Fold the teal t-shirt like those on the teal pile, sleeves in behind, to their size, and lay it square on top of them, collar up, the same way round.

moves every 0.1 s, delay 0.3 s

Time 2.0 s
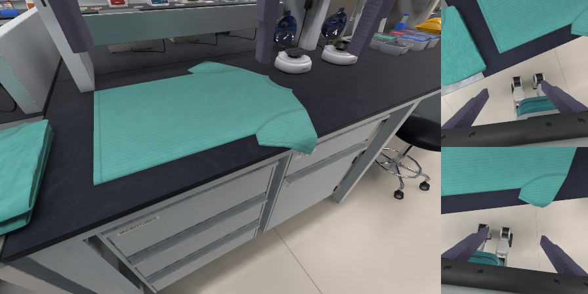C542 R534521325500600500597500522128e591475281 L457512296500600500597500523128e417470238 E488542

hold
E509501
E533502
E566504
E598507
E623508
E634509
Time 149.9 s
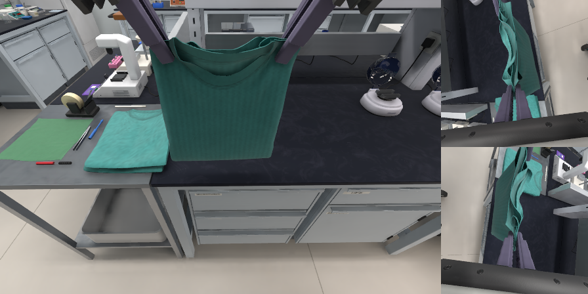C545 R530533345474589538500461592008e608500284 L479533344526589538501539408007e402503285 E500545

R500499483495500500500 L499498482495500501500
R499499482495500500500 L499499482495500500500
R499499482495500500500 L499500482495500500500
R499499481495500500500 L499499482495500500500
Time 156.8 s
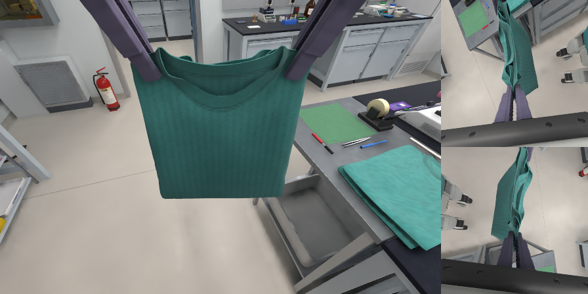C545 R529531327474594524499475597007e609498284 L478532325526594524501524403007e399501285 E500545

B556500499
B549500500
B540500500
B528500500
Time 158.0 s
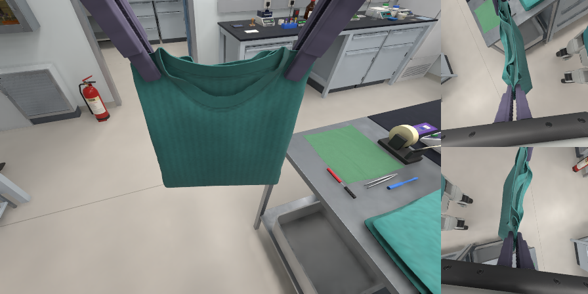C545 R529532327474594523499476597007e610498281 L478532325526594524501524403007e400501283 E500545

B514499449
R501500501 L501500501 B515500443
B516500437
B517499432
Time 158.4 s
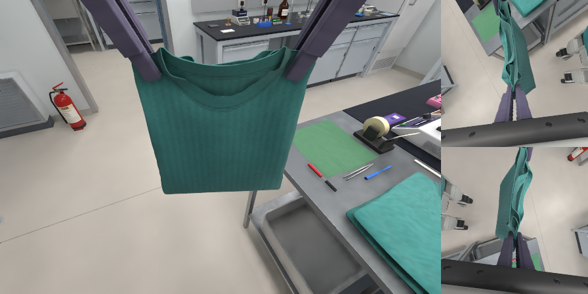C545 R529532327474594523499476597007e611498280 L479532325526594524501524403007e401501285 E500545

B519498428
R501500500500501500500 L501500500500501500500 B519498425
B520499422
B520499420
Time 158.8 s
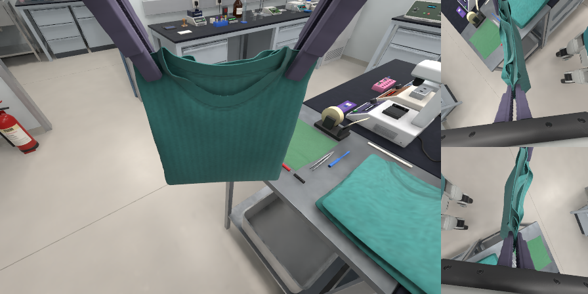C545 R530532327474594523499476597007e611498279 L479532325526594524501524403007e402501286 E500545

L500499500 B521499419
B521498418
B521498418
B520498419
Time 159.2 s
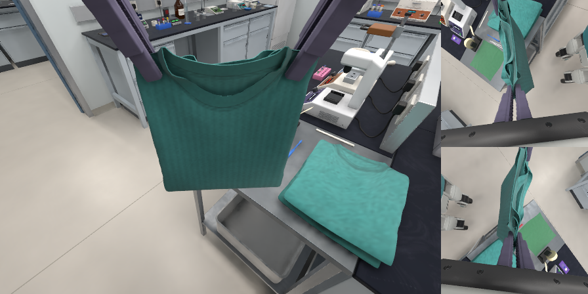C545 R530532327474594523500476597007e610498281 L479532325526594523501524403007e400501282 E500545

B520499422
B519499424
B518499427
B517499431
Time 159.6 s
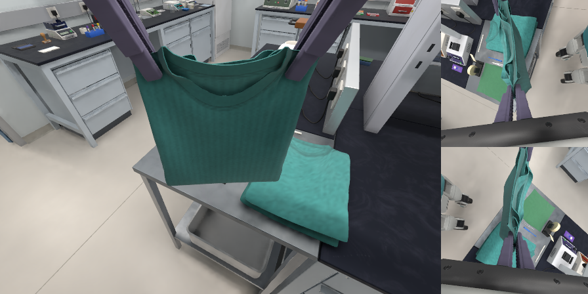C545 R530532327474594523500476597007e611498279 L479532325526594523500524403007e402501286 E500545

B517499436
B515499441
B513499447
B512499454
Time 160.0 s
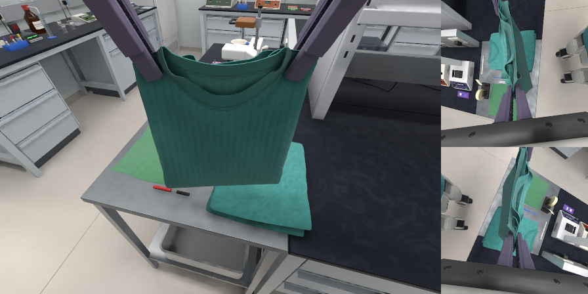C545 R530532327474594523500476597007e611498279 L479532325526594523500524403007e401501285 E500545

B510500461
L499500500 B508500467
B507500475
R499499499 B505500483
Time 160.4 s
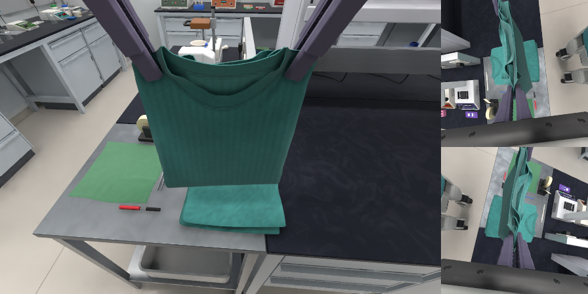C545 R529532327474594523500476597007e610498280 L479532325526594523500524403007e400501284 E500545

L499500499 B502500490
R499500500
L499499499
hold
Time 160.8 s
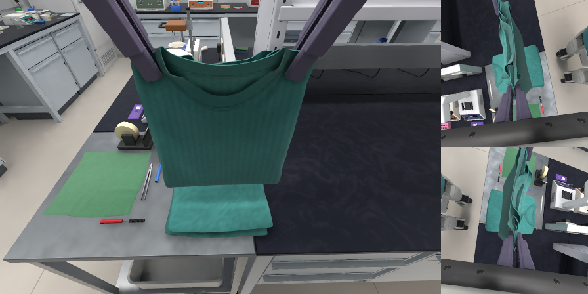C545 R529532327474594523500476597007e609498280 L479532325526594523501524403007e400501282 E500545

hold
hold
hold
hold
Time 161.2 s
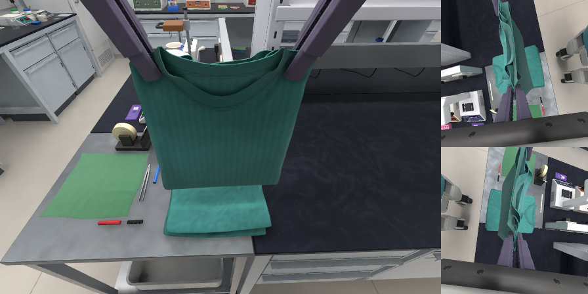C545 R529532327474594523500476597007e609498281 L478532325526594523501524403007e399501282 E500545

hold
hold
hold
hold
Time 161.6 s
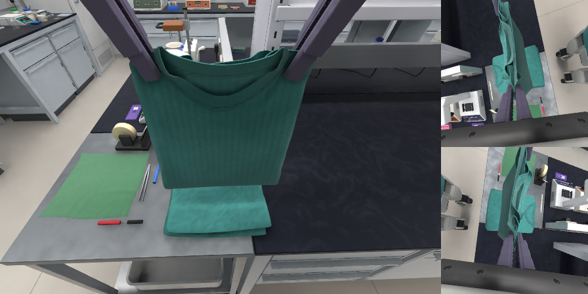C545 R529532327474594523500476597007e609498281 L478532325526594523501524403007e399501282 E500545

hold
R498501494500499500500 L498501493499499500500
R496502489500498500500 L496502486499498500500
R496503487499498500500 L496503483499498500500
R497504487499498500500 L496504484498498500500
R497505488498498500500 L497506486497498500500
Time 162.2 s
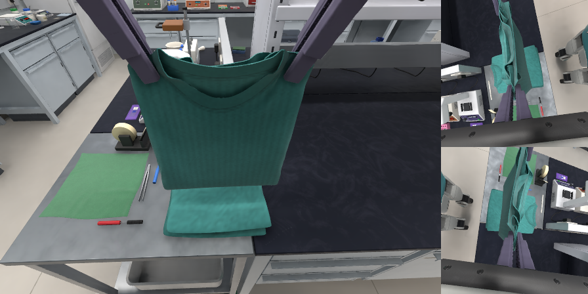C545 R528532324474594523498476597007e609498281 L478532322526594523502523403007e398501281 E500545

R497506489498498500500 L497506487497498500500
R497506489498498499500 L497506487497499500500
R498506489498499500500 L498506488497499500500
R499507490497500500500 L499507489
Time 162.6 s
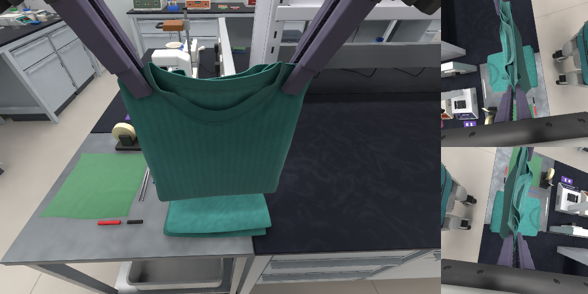C545 R527534319473594520495478597007e610498281 L476534316525594521506520402007e395502279 E500545

R500508492497500500500 L500508490498500500500
R500508491497500500500 L500508491497500500500
R500509491496500500500 L500509491496500500500
R500510491496500500500e502502499 L500511491496500500500e497502498
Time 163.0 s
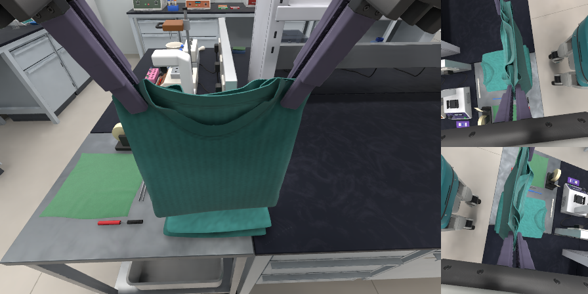C545 R527538315474595516493481598007e611499281 L476538311525595519507517402007e393504278 E500545

R501512492496500500500e503502499 L500512492495500500500
R501512494496500500500e502504501 L500511494495501500500
R501512496496500500500e501505502 L501511496496501500500
R500511499496500500500 L500511499497500500500
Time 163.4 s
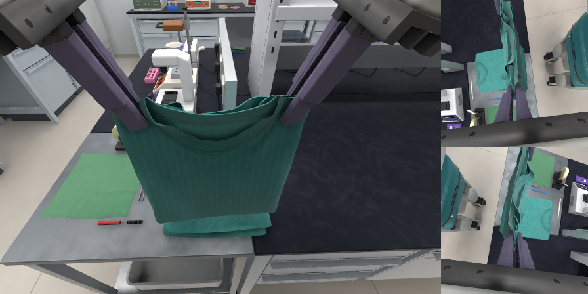C545 R527542311474596511493487599007e612501281 L476542307525596513507511401007e392505278 E500545

R500509501497500500500 L500510501497500500500
R500509503498500500500 L500510503497500500500
R500509504498500500500 L500510504498500500500
R500509505497500500500 L500509505498500500500
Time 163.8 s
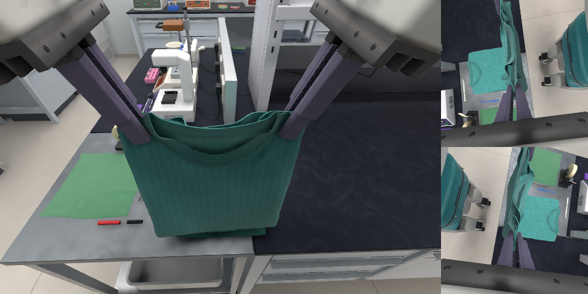C545 R527547310474596506493492599007e612503282 L476547307525596508507506400007e392507279 E500545

R499509505 L499508505498500500500
R499509506498500500500 L499509506498500500500
R500509508497500500500 L500509508498500500500
R500509510497501500500 L500509510497500500500
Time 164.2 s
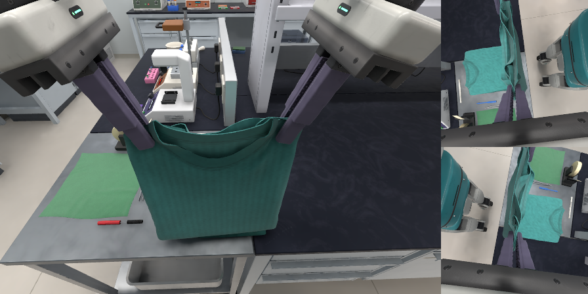C545 R527551312474596503493495600007e612505284 L476551309525597504507503400007e392509280 E500545

R500509512497501500500 L499509512497500500500
R499508513498500500500 L499508513497500500500
R499509514498500500500 L499508514498500500500
R499509515498500500500e493502507 L499509515498500500500
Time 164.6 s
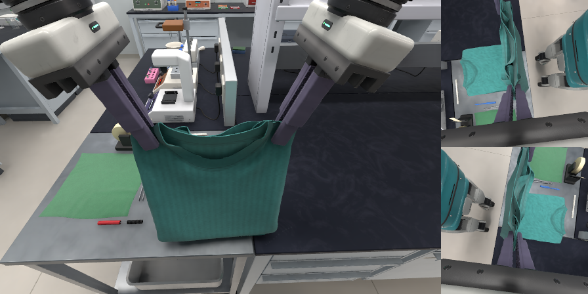C545 R526555316474597499493500600007e610507286 L476555313526597501507499400007e393512282 E500545

R499510515498500500500e493502507 L499510515498500500500
R499510515498500500500e493504507 L499510515
R500510515 L499510515499500499500
R500511515499500500500 L499511515498500500500
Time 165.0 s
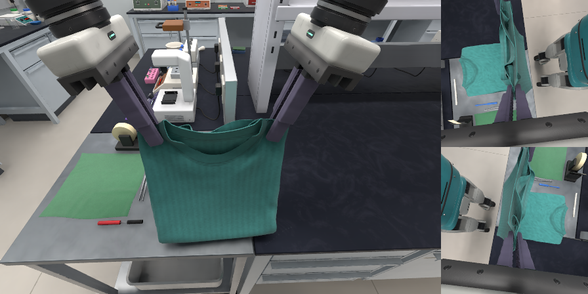C545 R526560324474596495493503600007e607509290 L475560320526597497507495400007e395514285 E500545

R499511515499501500500 L499512514e505502505
R499512514499501500500 L500512514499500500500
R499513514499500500500 L499511514
R499513515499500500500 L499513515499500500500
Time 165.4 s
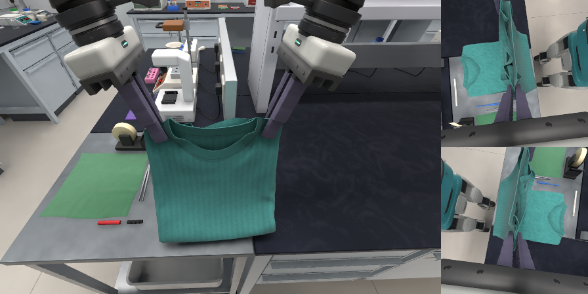C545 R525565330474596493493505600007e604512293 L475565327526596495507493401007e397516288 E500545

R499513515499500500500 L499514515
R499514515 L499514515
R499514515499500500500 L499514515
R499514515 L499515515499500500500
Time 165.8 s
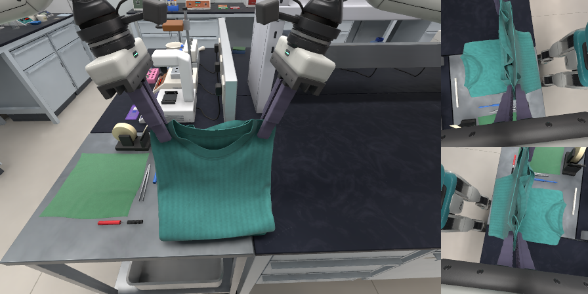C545 R525570336474596492493507600007e601515296 L474570332526596493507491401007e399519290 E500545

R499515515 L499516515
R499516516e491505506 L499516516
R500515515 L499514515
R500509509 L500508509
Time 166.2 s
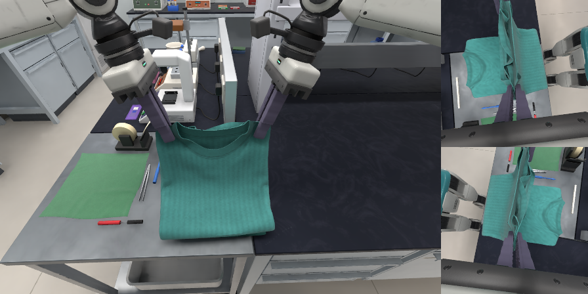C545 R524577343474596491493508599007e597519299 L474577339526596492507490401007e402523293 E500545

hold
L500500499
hold
hold
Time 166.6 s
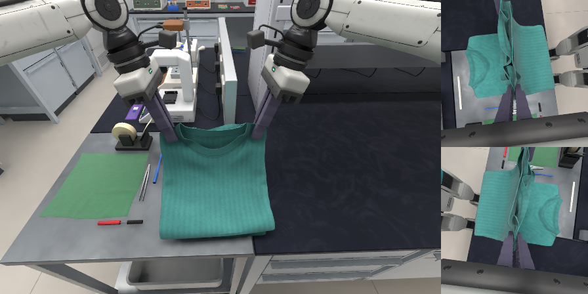C545 R524581347474596491493508599007e595520300 L474581343526596493507491401007e404525295 E500545

R500500500
hold
R499499499 L500500500
hold
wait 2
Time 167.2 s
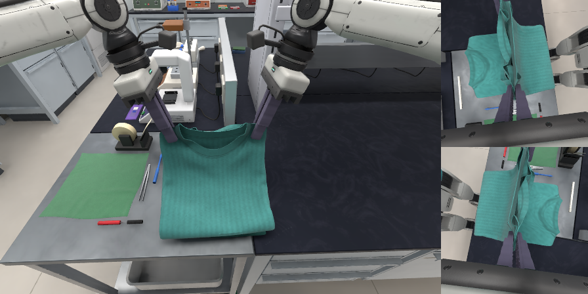C545 R524581347474596491493507599007e595520301 L473581343526596493507491401007e404525295 E500545

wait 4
R500505507 L500504507
R499509514 L499508515e507502504
R499511517501500500500 L499511518501500500500e507502504
R499511517 L499511517502500500500
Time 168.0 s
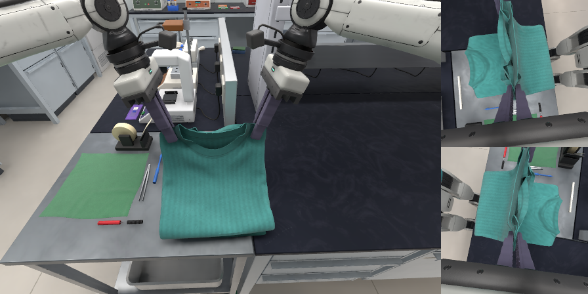C545 R524581348474596491493507599007e594521301 L474581344526596493507491401007e404525296 E500545

R499511515501500500500 L499511515502500500500
R499511515502500500500 L499511516502500500500
R499512516 L499512516
R500512515502501500500 L499511515502500500500
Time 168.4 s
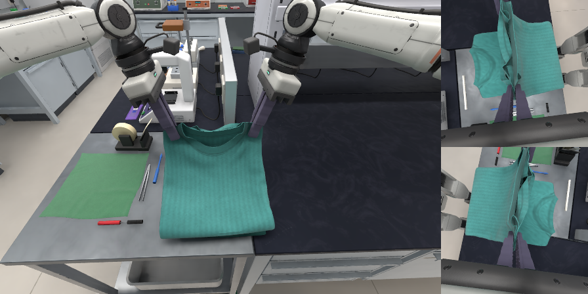C545 R523586355474596492493506600007e590524304 L473586352526596494507492401007e408527298 E500545

R499511514 L499512514
R499512514502500500500 L500512514502500500500
R499512514502500500500 L499512514502500500500
R499512513502500500500 L499512513502500500500
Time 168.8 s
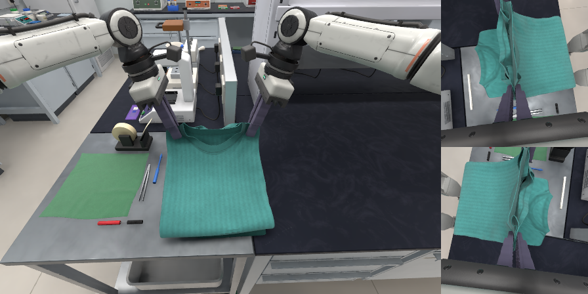C545 R523591362474596495493504600007e586527305 L472592358526596496507495400007e411530300 E500545

R499513512502500500500 L499512513503500500500
R499513513503500500500 L499513513
R500514513e492504501 L499514512502500500500
R500515513502501500500 L500514512503500500500
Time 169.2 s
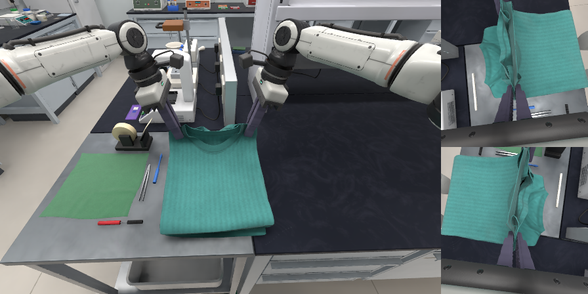C545 R522598368474597498493500600007e581531307 L472598365526597500507498400007e414533301 E500545

R499514512503501500500 L499515512503499500500
R499515511503500500500 L499515512503499500500
R499515511503500500500 L500514512503500500500e506504503
R500514511503500500500 L500514510503500501500
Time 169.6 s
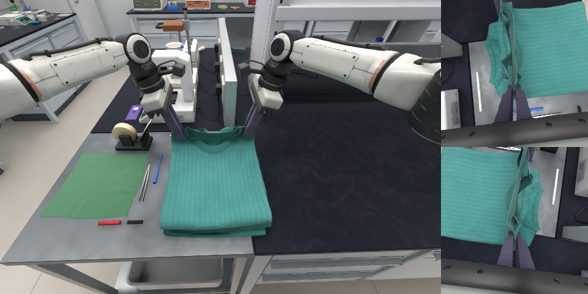C545 R522604373474597501493497600007e578534308 L471604370526596503507501400007e417536302 E500545

R500513509503500500500 L499513509503500501500
R499511508 L499512508503500500500
R500511507502501500500 L500511507
R500511506503501500500 L500510506502500500500
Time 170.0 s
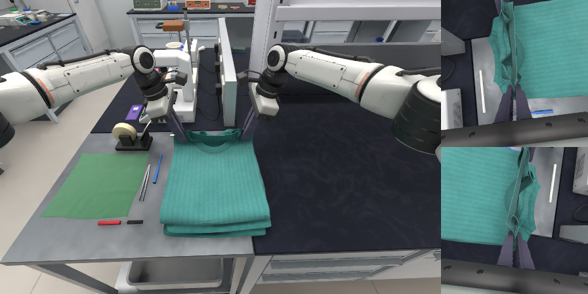C545 R522610377474596505493493600007e575538308 L471610374525597507507505400007e419539303 E500545

R500509506 L500509506502500500500
R499508505502500500500 L499509505502500500500
R499508504 L499509505502500500500
R500508504501500500500 L500509504
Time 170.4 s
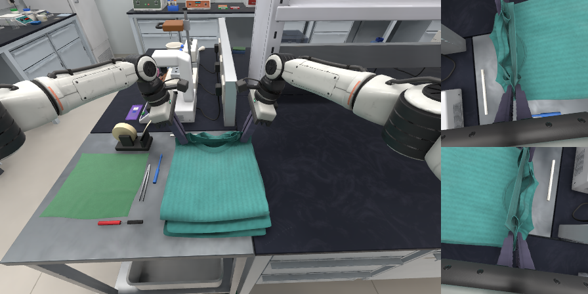C545 R522614380474596508493490599007e573540308 L471614377526596509507508401007e421541304 E500545

R500505503501500500500 L500506502
L499504501501500501500
hold
hold
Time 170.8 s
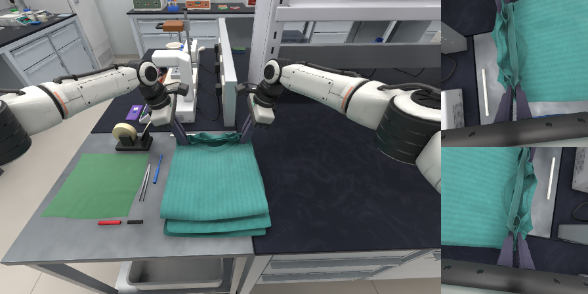C545 R521617381473596509493489599007e572542309 L471617378526596511507509401008e421543304 E500545

R500498502501500500521 L499500502501500500520
R500495503502500500500 L499497503
L499497502501500500500
hold
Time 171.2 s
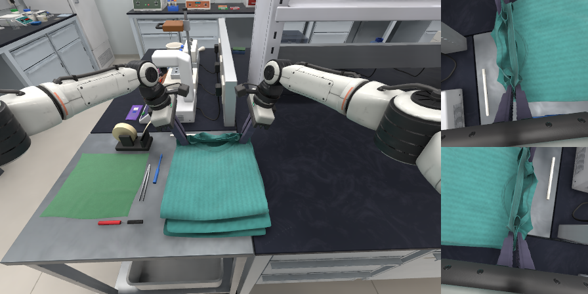C545 R521617382474596509493488599007e572542309 L471616378526596512507510401008e421543304 E500545

hold
R500499501 L500500501501500500500
R500499503502500500500 L500499503502500500500
R499498505503500500500 L499499505503500500500
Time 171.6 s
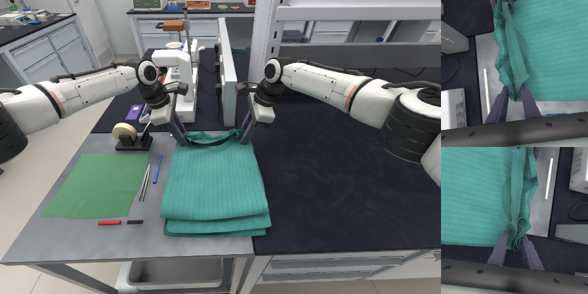C545 R522616382474596511493487599028e573541308 L471616379526596512507511401028e420542303 E500545

R499498507503500500500 L499498507504500500500
R499498508504500500500 L500498508504500500500
R499499508504500500500 L500498508504500500500
R500499508504500500500 L500499508504500501500
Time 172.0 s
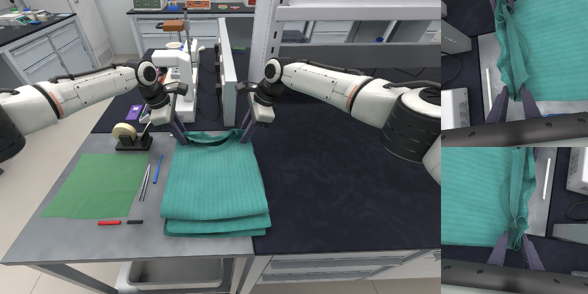C545 R521615384474595514493484598028e573541308 L471615381526595516507515401028e419542303 E500545

R499499509505500500500 L500499509504500501500
R500499510505500500500 L500499510504500500500
R500499511505500500500 L499499511505500500500
R499499511505500500500 L499499511505500500500e499497499
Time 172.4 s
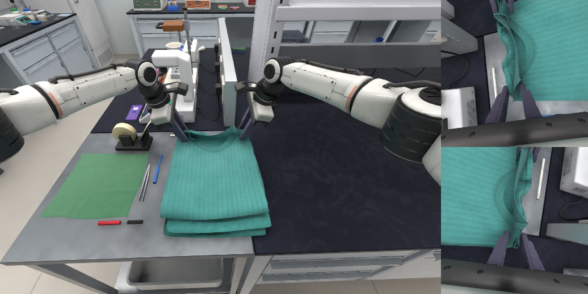C545 R521614388473594520493477597028e574541308 L471615384525594522507521402028e420542303 E500545

R499499510504500500500 L499499510505500500500
R500498508504500500500 L500498509505500500500
R499497506504500501500 L500497506504500500500
R500494505504500501500 L500494504503500500500
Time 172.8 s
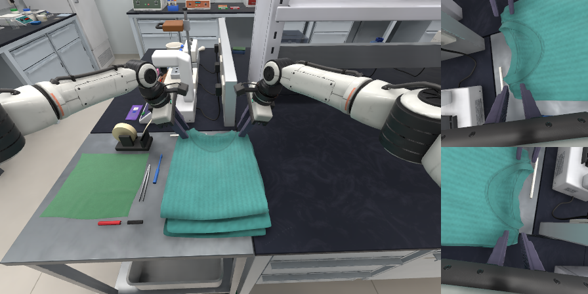C545 R521614392473593527493470595028e573542308 L470614389525592529507528404028e420542303 E500545

R500490504504500500500e506490500 L499490503503500500500
R500487503503500500500 L500487503503500500500
R500484501502500500500 L499484502503500500500
R500484501502500500500 L500484501503500500500
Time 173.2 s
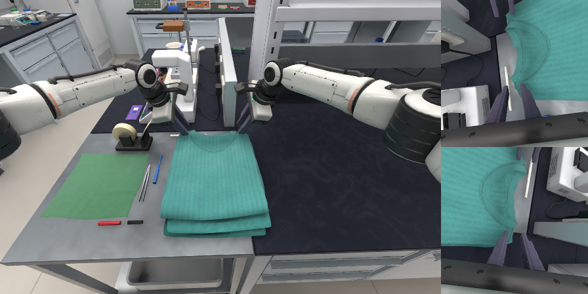C545 R521611395473591532493465593028e575539308 L470611391525591534507533406028e418541303 E500545

R500490501502500500500 L500490501
hold
hold
R500500500
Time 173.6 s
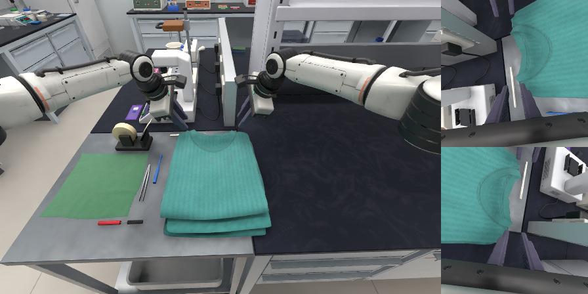C545 R521605395473590535493462592028e578536308 L470605392524590537507537407028e416538302 E500545

B499500500
B491500500
B477500500
B462500500
B451500500
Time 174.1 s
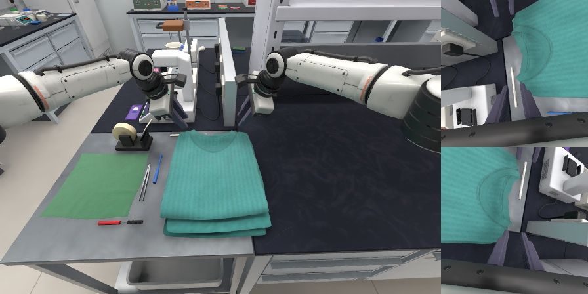C545 R521606395473590535493462592028e578536307 L470606392525590537507536407028e416538301 E500545

B447500500
B451500500
B461500500
B475500500
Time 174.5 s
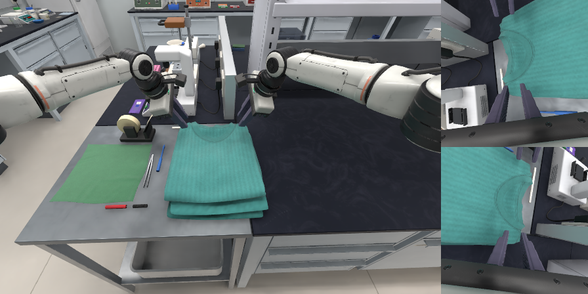C545 R520605395473590535493462592028e578536308 L470605392525590537507537407028e416538302 E500545

hold
hold
hold
hold
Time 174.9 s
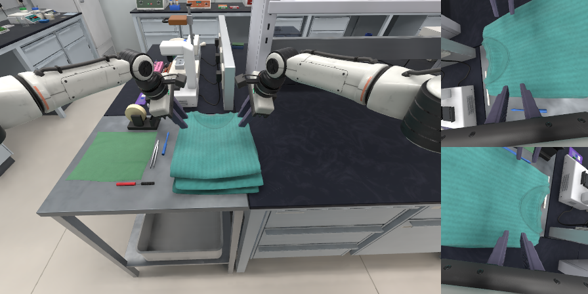C544 R521605396473589536493461592028e578536309 L470605392524589538507537407028e416538303 E500545

hold
hold
hold
R502496489504500500508 L502497488504500500508
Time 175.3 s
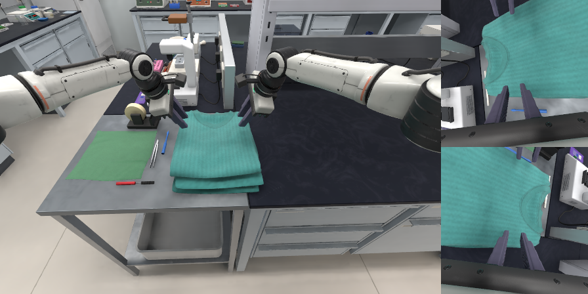C545 R521605395473590535493462592028e578536308 L470605392525590537507537407028e416538302 E500545

R503492477508500500500 L504493476508500500500
R504491471509500500500 L505490470509500500500
R503493471508500500500 L506492471508500500500
R502496473508500500500 L505495473508500500500
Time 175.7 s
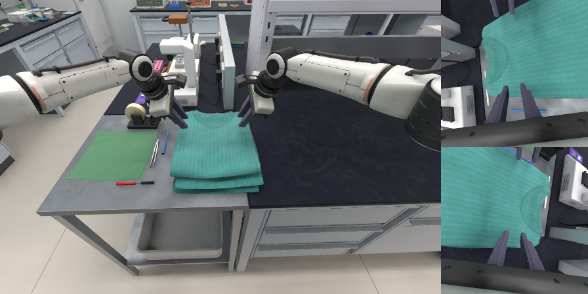C545 R521604392473588539493458590028e587532305 L471605388524588541507540409028e409537299 E500545

R501496473508499501500e524490487 L504497473508500500500
R501497473508499501500e520491488 L504497473509500500500
R501499474508500500500 L503498474509500500500
R501500475509500500500 L501500475509500500500e486501489
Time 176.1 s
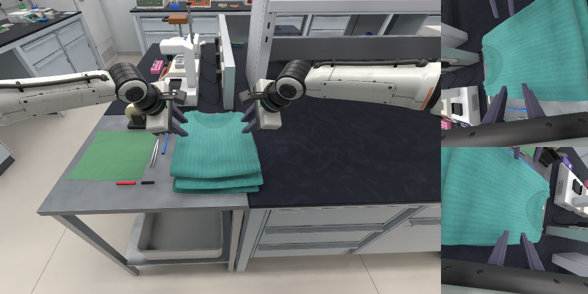C545 R523601380473582551493445584029e599527300 L473601376524582553507553415036e399535293 E500545

R501501476509500500500 L501501476509500500500e487505490
R501502476510500500500e507505495 L501501475510501501500e488511490
R500502476510500500500e513516493 L500502475510500501500e490513491
R500501476510500501500e514524492 L500503476510500500500
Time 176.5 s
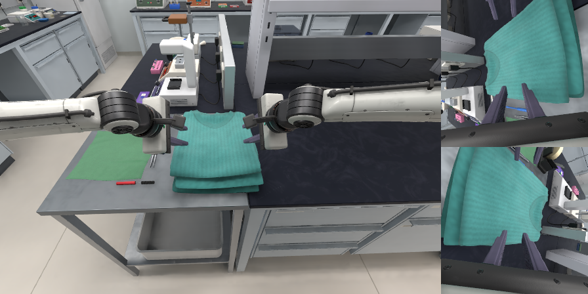C545 R523600368472573562493434575036e607527295 L474600365523573564507565424036e392536287 E500545

R502502477511500501500e511521493 L501503478510500500500
R501503478511500500500 L500503478510500500500
R500503479510500500500 L501503479510500500500
R500504481509500500500 L500504481510500501500
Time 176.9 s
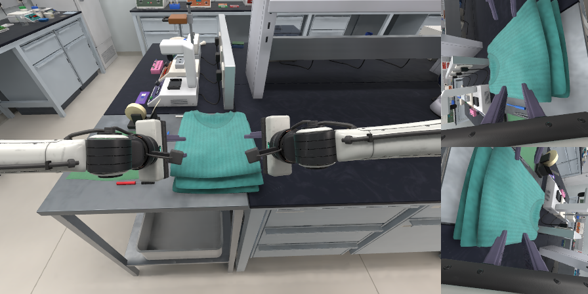C545 R524601358472563573494423564036e612535292 L474601354523563575506576435036e388543283 E500545

R500504482509500500500 L501504482509500501500
R500505483509500500500 L501505483509500500500
R500506485508500500500 L500506485508500500500
R500507486507500500500 L500508486507500500500
